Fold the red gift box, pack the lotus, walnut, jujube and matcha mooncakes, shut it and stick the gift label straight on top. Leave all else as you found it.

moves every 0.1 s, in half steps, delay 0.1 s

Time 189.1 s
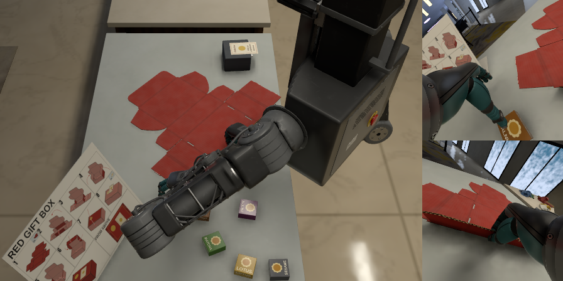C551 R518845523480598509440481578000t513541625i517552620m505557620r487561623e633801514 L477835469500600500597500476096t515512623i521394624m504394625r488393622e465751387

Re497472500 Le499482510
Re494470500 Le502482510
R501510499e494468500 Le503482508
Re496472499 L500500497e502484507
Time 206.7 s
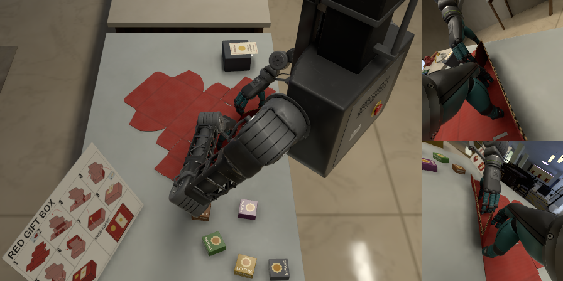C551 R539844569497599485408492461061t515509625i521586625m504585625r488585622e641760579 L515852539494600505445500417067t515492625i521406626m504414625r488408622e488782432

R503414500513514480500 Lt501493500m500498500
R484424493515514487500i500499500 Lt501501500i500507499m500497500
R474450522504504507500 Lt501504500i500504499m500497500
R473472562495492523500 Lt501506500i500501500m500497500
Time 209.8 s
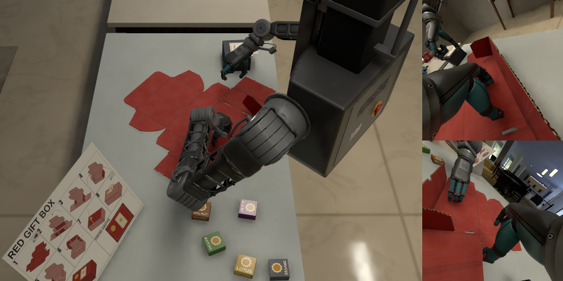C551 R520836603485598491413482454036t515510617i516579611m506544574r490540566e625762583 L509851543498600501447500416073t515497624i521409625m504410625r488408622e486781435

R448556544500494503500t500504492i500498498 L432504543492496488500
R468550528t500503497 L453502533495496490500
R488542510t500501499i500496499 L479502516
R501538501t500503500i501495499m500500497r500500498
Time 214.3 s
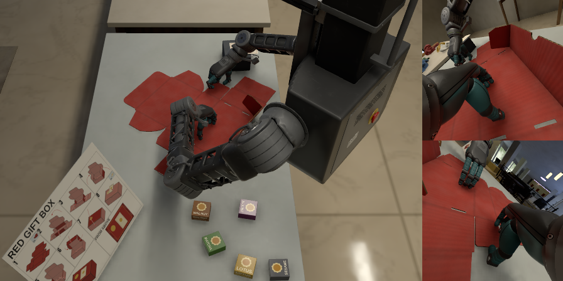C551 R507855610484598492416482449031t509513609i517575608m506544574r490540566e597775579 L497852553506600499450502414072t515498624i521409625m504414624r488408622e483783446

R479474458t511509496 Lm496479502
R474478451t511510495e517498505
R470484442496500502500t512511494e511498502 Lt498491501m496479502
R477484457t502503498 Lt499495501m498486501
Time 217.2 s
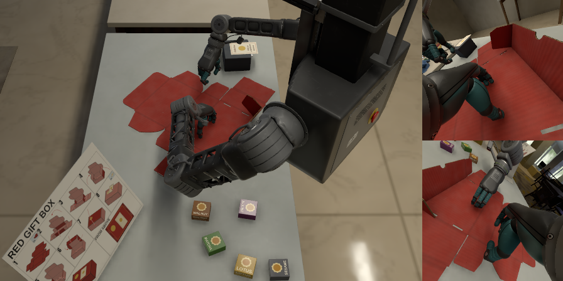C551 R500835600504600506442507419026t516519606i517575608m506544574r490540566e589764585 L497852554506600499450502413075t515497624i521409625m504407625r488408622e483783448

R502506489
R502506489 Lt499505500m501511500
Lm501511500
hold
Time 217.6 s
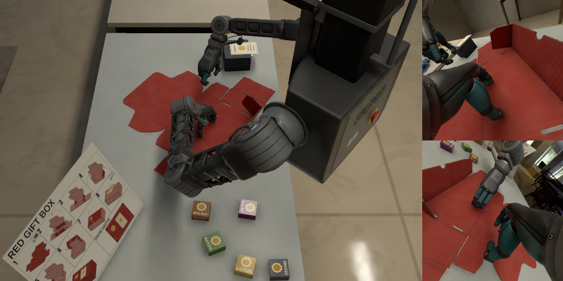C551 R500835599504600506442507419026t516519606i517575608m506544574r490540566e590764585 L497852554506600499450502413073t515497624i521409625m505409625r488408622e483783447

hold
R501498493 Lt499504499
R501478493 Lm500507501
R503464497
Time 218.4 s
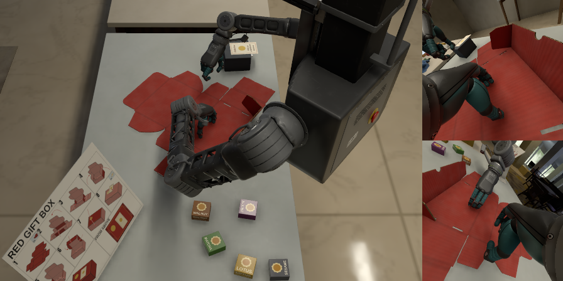C551 R503834603500600500433499426026t516519606i517575608m506544574r490540566e594765586 L497852554506600499450502413073t514497624i521409625m504411625r488408622e483783448

R541582547482542522500
R531574534486532517500
R515558514493518510500 Lm500505501
R506544500
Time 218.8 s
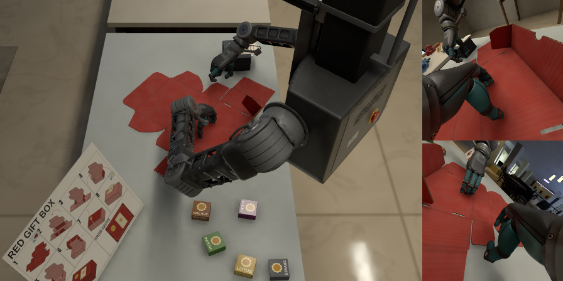C551 R510850613485598490417482448026t516519606i517575608m506544574r490540566e600772582 L497852554506600499450502414073t514497625i521409625m504411625r488408622e483783448

R500536494 Lt501504499
R500532494 Lm500504501
R497532492
R497530489
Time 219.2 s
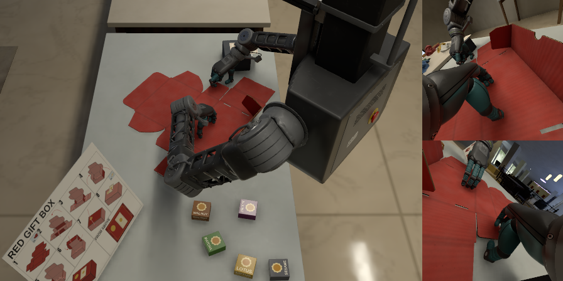C551 R510857613484598490416481449026t516519606i517575608m506544574r490540566e595774579 L497852554506600499450502414073t514497624i521409625m504410625r488408622e483783448

R492524482
R490528469 Lt501503500m499504502
R483528454t499499501 Lm499502502
R478526444
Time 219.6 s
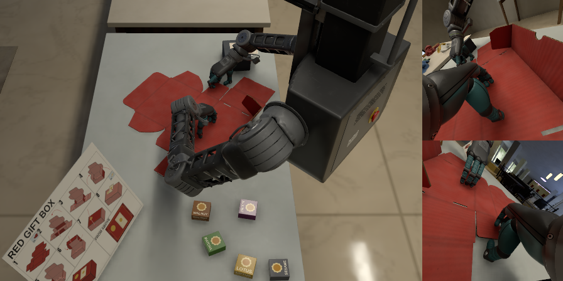C551 R508858612485598492416483449025t516520606i517575608m506544574r490540566e593774578 L498852555506600499450502414074t515500624i521409625m504412625r488408622e483783447

R487516452e507510496 Lt501500501m499500502
R490504458t503499501e513504501 Lt501498501m499498502
R492494465t505500501 Lt501496501m499495503
R492484471494500503500t506501500 Lt501494501m499493503
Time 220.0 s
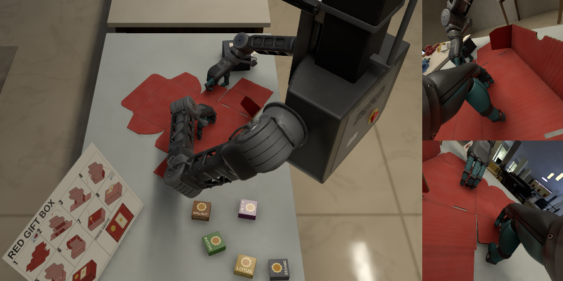C551 R506857608485599492416483448028t512516607i517575608m506544574r490540566e595775579 L497852554506600499450502414075t515503624i521409625m504416624r488408622e483783447

R493478475t507502500 Lt501493501m499491503
R492476471t508503499 Lt500491501m499490503
R489476465t508504499 Lt500490501m499488503
R486478462t508505498 Lt500489501m499487503
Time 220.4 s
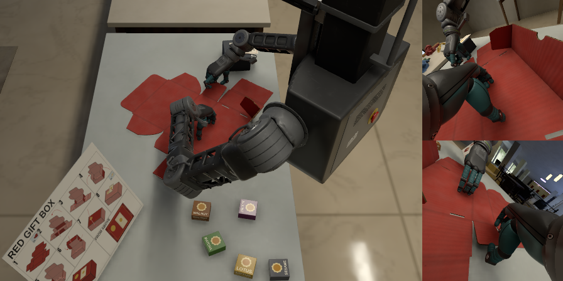C551 R505851606484598491416482449029t513515607i517575608m506544574r490540566e599775580 L497852553506600499450502414075t515503624i521409625m504416624r488408622e483783447

R481482455t509505498 Lt500488501m499485503
R477488448t509506498 Lt500488501m499484503
R472494439495500506500 Lt500487500m499482502
R469504430490500510500 Lt500487500m499480502
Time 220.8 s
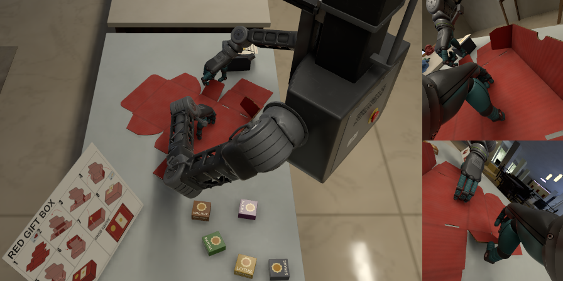C551 R502845603484598491416482449026t517518606i517575608m506544574r490540566e602773581 L497852553505600499450502413073t515501624i521409625m504417624r488408622e483783446

R474504443492500512500t504503499 Lt500488500m499479502
R480498463492500512500t502504499
R479506461492502512500t500503499 Lt500493501m499483502
R476514456489502512500t500504499
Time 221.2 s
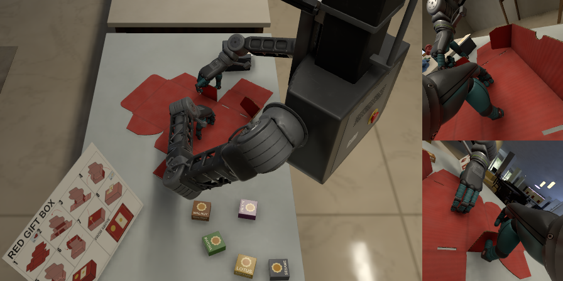C551 R495845592476596486419472449028t520518606i517575608m506546576r490540566e602777579 L496852552505600499450502413070t515495624i521409625m504412625r488408622e483783446

R477526457489502512500t500505499m500496497 Lt500493501
R482536464491502513500t499504499 Lm499481502
R486534474492502512500t498502500m500499499 Lt500495500
R491530483493500510500t498501500 Lt500496500m498482501
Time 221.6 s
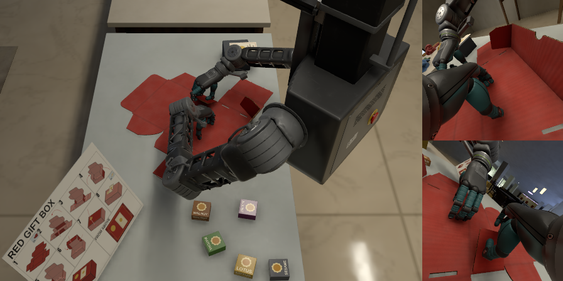C551 R490850583468593480421462452023t519521606i517575608m506543574r490540566e599781573 L496852552505600499450502413069t515494625i521409625m504411625r488408622e483783446

R504498501496500507500t498500500m500501500e501500499
R521464522500498503500t498499500e525484523 Lt500497500m498481501
R533458541508482491500t498498500e506468538 Lt500498501
R536468550512466481500 Lt500499501
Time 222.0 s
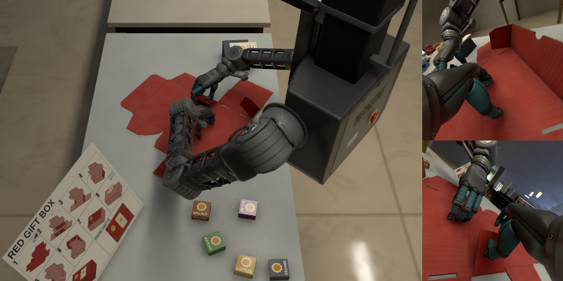C551 R491847584465591478423459451023t517521606i517575608m506544574r490540566e599782572 L496852552505600499450502413070t515494624i521409625m504410625r488408622e483783446

R535468557519458477500t500498501
R534462554525456474500
R527456536537462463500 Lt500499500
R516456518548472457500t500499500
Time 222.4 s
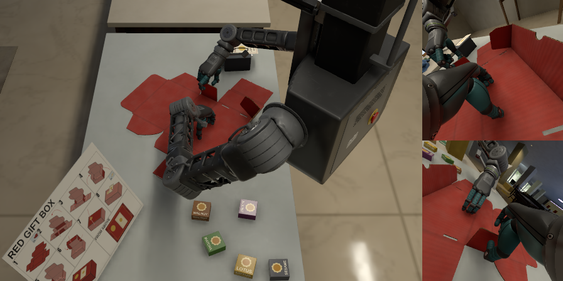C551 R497842594483597483435477428025t516519606i517575608m506544574r490540566e591772580 L496852552505600499450502413071t515495625i521409625m504409625r488408622e483783446

R509472505536486470500 Lm499482500
R506490503515496490500 Lt500499499
hold
Lt500500499m500486501
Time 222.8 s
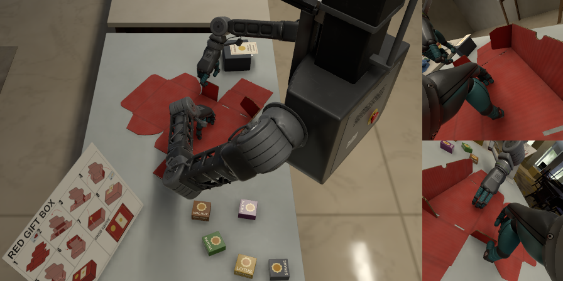C551 R500835598504600506443507418026t516519606i517575608m506544574r490540566e589765585 L496852553505600499450502413073t515496625i521409625m503406625r488408622e483783447

Lm500487501
Lt500500501
R504500501 Lm500488501
R506500505 Lt499500501m500489501
R506500505
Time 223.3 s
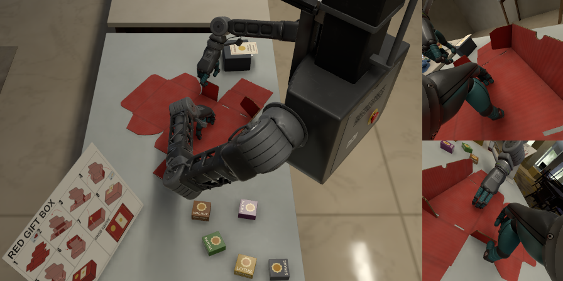C551 R500835598504600506443507418026t516518606i517575608m506544574r490540566e589765585 L496852553506600500450502413074t515496624i521409625m504406625r488408622e483783446

Lt499500500m500490501
Lm500491501
hold
Ri500501500 Lt499499500i500502500
Rt499492508i498511512 L504514481493500499500t500495500i500506500m500502501r500504500
Rt499488515i498513517 L496486469493496499500m500504500
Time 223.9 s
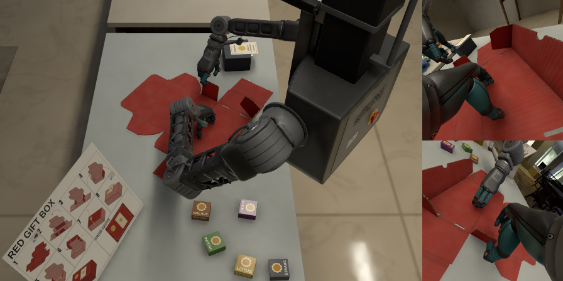C551 R500835599504600506443507418026t516518606i517575608m506544574r490540566e589765585 L496852553505600499450502413074t515497624i521410625m504406625r488408622e483783447

Rt500487516i499509513 L503448456494486500500t500495500m501512500r500504500
Rt501493509i501503505 L511410450497472503500t500486500i500508500m501504500r500503500
R504496487499500501500i500502501 L525402441497456506500t501472496i500516499m501505500
R512490467496500504500t499500501 L539414432495446506500t500496500i500502500
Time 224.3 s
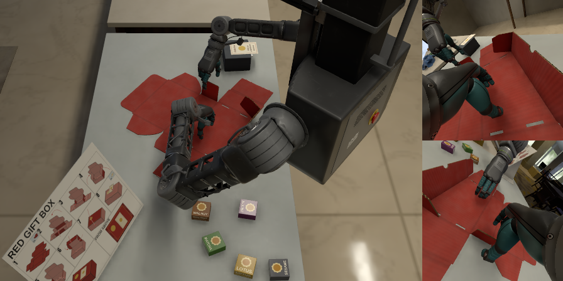C551 R500835598504600506443507418047t516504624i515589625m506544574r490540566e590765585 L497842545505600497460499408059t515489624i521417625m504413625r488413622e478782436

R523486440496502507500t499498500i500501500e561508511 L545436419493440502500t500512500i500493500
R532484418496502510500e580508511 L541458409491438497500
R553490393497502509500t499499500 L539474402490440493500t500509500
R577504373500502506500 L539484402493444490500
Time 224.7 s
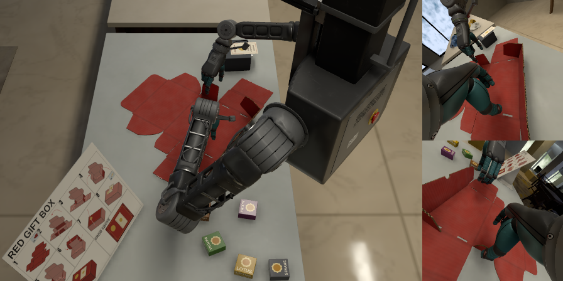C551 R504832587499600504442502419049t516503624i515590625m506544574r490540566e601766587 L505827528505600495501495400057t515488624i521417625m505415625r488414622e480784418

R593516368502500504500 L546498401495448490500
R593522376 L559514399497450492500
R572532408500498503500 L567534404498452496500
R537548455 L569554420500460497500
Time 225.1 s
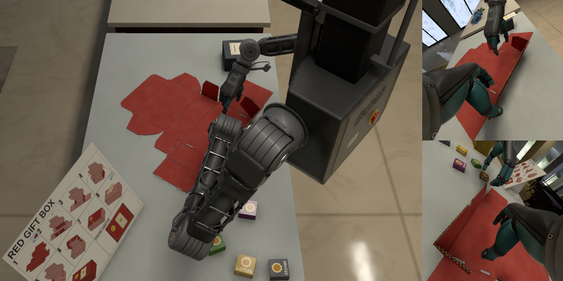C551 R522834560495600504441501419049t515503624i515590625m506544574r490540566e623767586 L515825507514599496539491409060t515490624i521416625m505415625r488414622e490787400

R508562488 L555564444499472499500
R496568502 L526560472
R497556503e487516491 L505550494
R500530500 L500542500500500500500
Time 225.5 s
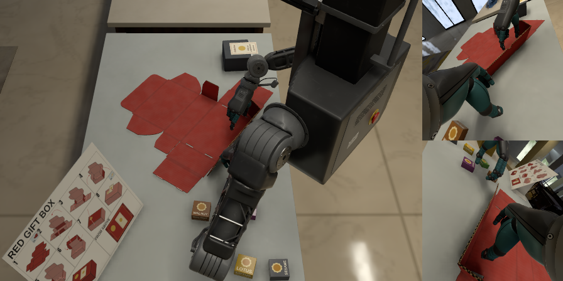C551 R527846554494600504442500419049t515503625i515590625m506544574r490540566e626771583 L526837495516599499558490419060t515490624i521416625m505415625r488414622e502788388

L500530500
R500500500 L500516500
hold
hold
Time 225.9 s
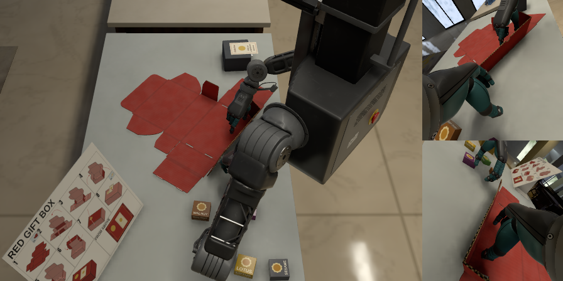C551 R527850554494600504442500419049t515503625i515590625m506544574r490540566e625771582 L526843495516599499558490419060t515490624i521416625m505415625r488414622e503788388

hold
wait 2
R497500500
R496500502
hold
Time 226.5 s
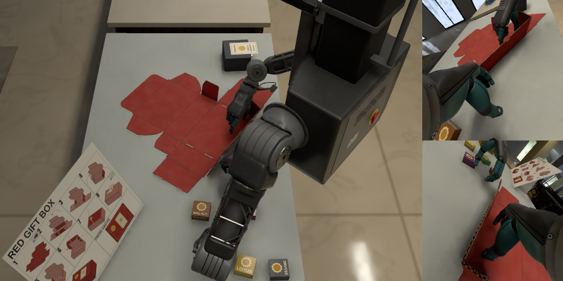C551 R526850554494600504442500419049t515503625i515590625m506544574r490540566e625771582 L525843495516599499558490419060t515490624i521416625m505415625r488414622e503788388

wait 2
Ri500501501m500500501
Rt500497500i501504501m500500508r500499503
Rt500492500i503509500m499505527r499499519
Rt501488499i505512499m498531545r498521547
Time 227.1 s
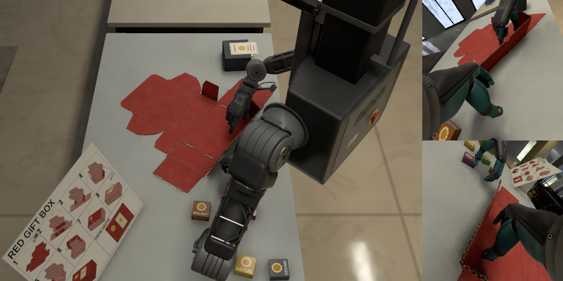C551 R526850554494600504442500419052t515501625i516594626m506543580r490539569e624772582 L525843495516599499558490419060t515490624i521416625m505415625r488414622e503788388

Rt501488498i505510498m498553539r497556550
Rm499548521r499560532
Rm501528504r499544507
Rm500515500r500519498
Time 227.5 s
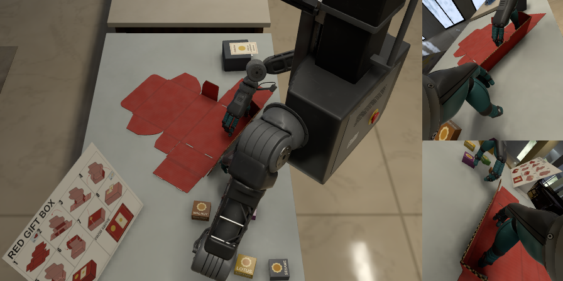C551 R526850554494600504442500419096t515488623i521605624m504595626r488594624e624772582 L525843495516599499558490419060t515490624i521416625m505415625r488414622e503788388

Rr500508498
Rm500505500
hold
hold
R501514496t500511502i500490502m500493500r500493500
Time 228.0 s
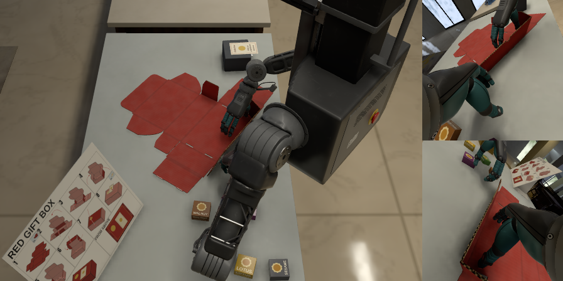C551 R526850554494600504442500419096t515488623i521605624m504606625r488606622e624772582 L525843495516599499558490419060t515490624i521416625m505415625r488414622e503788388

R503528494500502500500i500485502m500488500r500488500
R503532494t499509501i500493501m500488500r500488500
R501526499t499506500i500497500m500495500r500495500 L493498502
Rt500505500i500498500m500496500r500496500 L458494510504496504500
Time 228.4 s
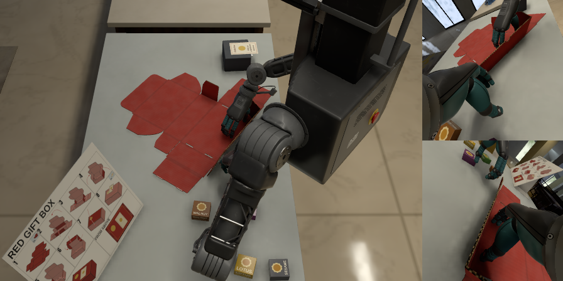C551 R526853553494600503441499419080t515499624i522593626m504594625r488594622e624773581 L525843495516599499558490419060t515490624i521416625m505415625r488414622e503788388

Rt500508501i499496500 L421490517507492507500
Rt501522501i499487501m500493500 L409490527507494504500e461488513
Rt502535498i499481500m500490499 L418492538m499500500e460494526
Rt502532498i499482500 L440498538501502501500m499499500e471500531
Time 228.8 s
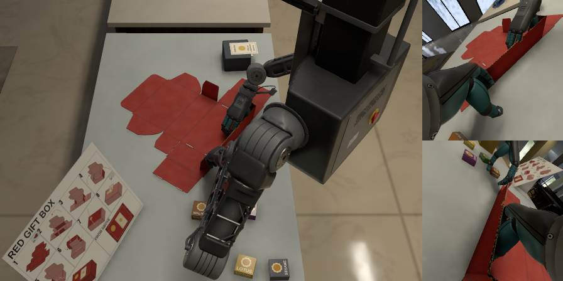C551 R526853553494600503441499419075t515501625i522593625m504589625r488591622e624773581 L510842500513599503561495421059t515490624i521416625m505417625r488414622e498786389

R506522497t501525498 L463508531500508500500
Rt501505499i499493500m500501500 L475514526501514501500
Rt500491501i500499500m500504500 L479514532503516503500
Rt500487502i500501501m500505501 L484516535506522503500i501498500
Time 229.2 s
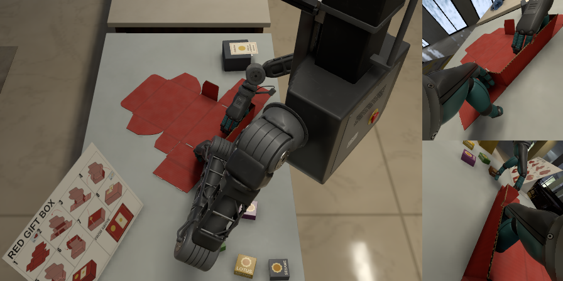C551 R525853553493600503441498419042t515526623i521583625m504584624r488591622e623773581 L502843507512599504555496417060t515491624i521417625m504415625r488414622e493786394

Rt500485502i500503501 L489516536507526504500
Rt500483502i500504501m500502501 L496514534507530504500
Rt500483501i500505500m500502500 L504510534509534503500
Rt500484501i500506500 L511508529511538502500
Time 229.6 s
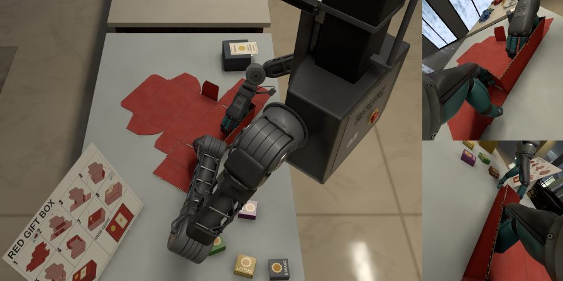C551 R525853553493600503441498419048t515522624i521583626m504588625r488591622e623773581 L500846514510599506541501409060t515491624i521416625m504415625r488414622e488785399

Rt500485501 L517506526513540504500
Rt500486501i500506500 L522506520514540502500
Rm500501500 L526506516513540501500
Rt501487500 L527506509511540500500
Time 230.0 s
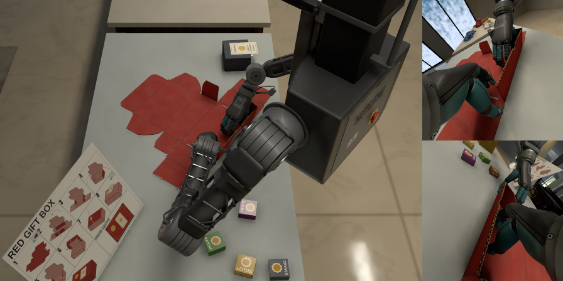C551 R525853553493600503441499419054t514518624i521584626m504590625r488591622e623773581 L503848521511599513509512401060t515491624i521416625m504415625r488414622e482782403

Rt501487500 L523502508507534498500i500499501
L503484500496512499500
Ri500505500 L483462492484492499500
L481434485477486501500e477476501
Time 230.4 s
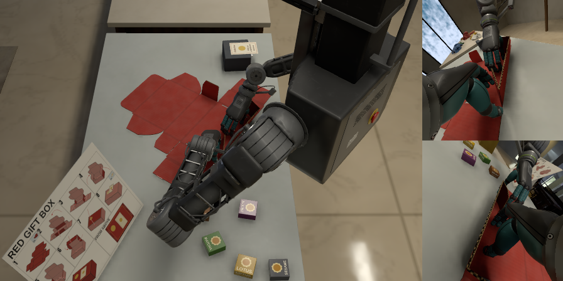C551 R525853553493600503441499419060t515512624i521585626m504590625r488591622e624773581 L506847522513598513492514401061t515491624i521415626m504415625r488414622e476778407

L488414486476486502500e473474508
L500412503478486506500i500500499e480486528
L502424515483486509500
Ri500506500 L467446515504496507500i500500499
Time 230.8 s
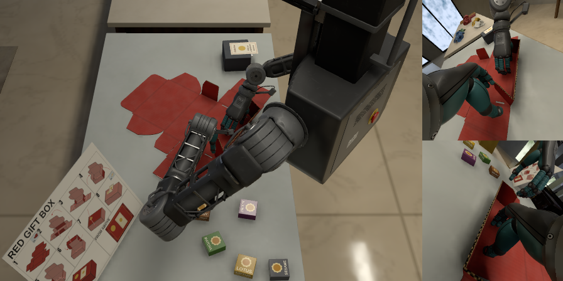C551 R525853553493600503441499419061t514512624i521584625m504590625r488591622e623773581 L503829520509600497503497400061t515491624i521415626m504415625r488414622e471774410

L432472502521508503500
L442490492518508501500
Rt501493500 L479498497
L501500501
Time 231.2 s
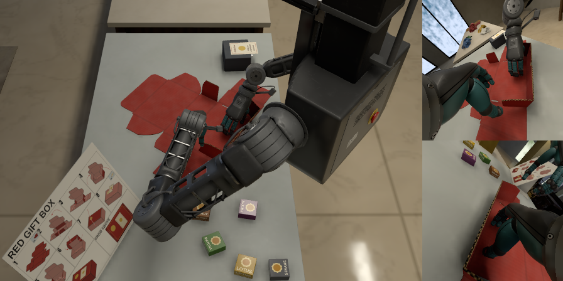C551 R525853553493600503441499419063t515509624i521584625m504590625r488591622e624773581 L493824522507600506501506400061t515491624i521415625m504415625r488414622e468769407

hold
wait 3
L501502496
hold
hold
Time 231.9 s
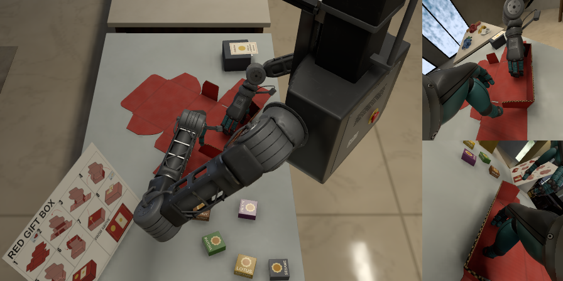C551 R525853553493600503441499419063t514510624i521585625m504590625r488591622e623773581 L493824522507599507501507400061t515491624i521415625m504415625r488414622e468769406

hold
Lt500501501i500499501m500501500
Lt500505501i499494501m500512496r500507499
Lt500512501i497487501m501530481r500528488
Lt500517499i495484499m502535463r502543465
Lt500515498i495487498m502525461r502534451
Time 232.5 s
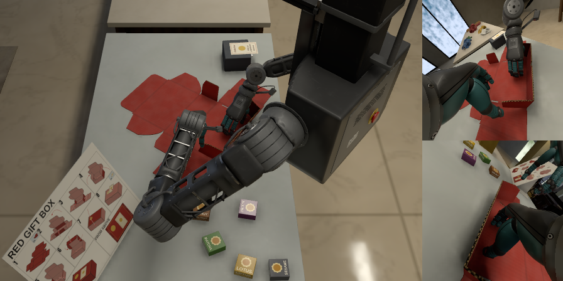C551 R525853553493600503441499419063t514510624i521585625m504590625r488591622e623773581 L493824522507600507501507400063t515497625i520407626m504431619r488427619e468769406

Lt500509498m501511474r502514460
hold
Lm500501494r500500494
Lm500500495
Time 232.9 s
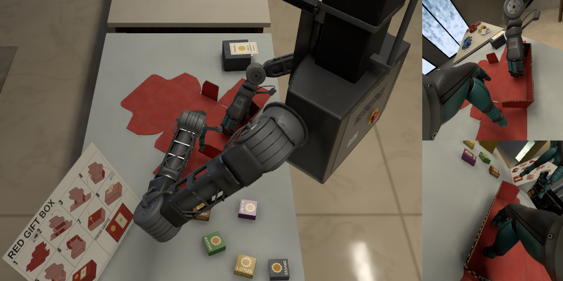C551 R525853553493600503441499419063t514510624i521585625m504590625r488591622e623773581 L493824522507600507501507400071t515512623i515396624m506457579r490460568e468769406

R508514500 L475508501504504504500t500489501i500512501
R508500500 L429522505510510507500
R501492501500500497500 L393536510513514509500t500488500i500512498
R489492506498502496500t500498500 L379544516514516508500t500490496i500511488
